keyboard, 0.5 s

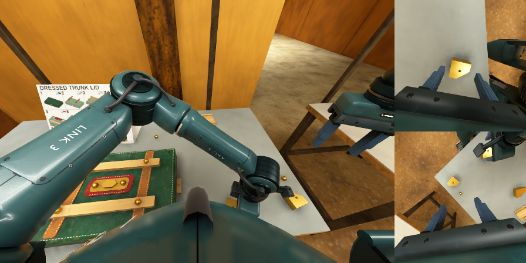R 333 247 199, 0 100 -2, -94 0 35, 65. L 140 471 134, 0 100 0, -33 0 -94, 70. Base. Head 0 45. Camera 548, 0 71 71, 100 0 0

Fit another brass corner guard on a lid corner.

L> d3 f37 s2
